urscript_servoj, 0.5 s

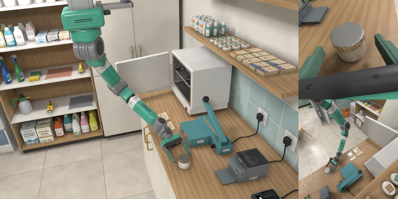R joints -61 36 125 82 45 17 110, 374 -271 44, 29 -88 -37, -95 -31 -1, 93. Torso joints 397. Camera 31 -1265 992, 17 85 -49, 97 -23 -7
servoj([-1.0607, 0.6254, 2.1751, 1.4254, 0.7924, 0.3039, 1.9191])
rq_move(40)
set_torso([0.397])

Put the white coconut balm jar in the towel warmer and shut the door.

servoj([-0.9149, 0.5343, 2.0348, 1.2897, 0.8087, 0.3231, 1.9440])
rq_move(61)
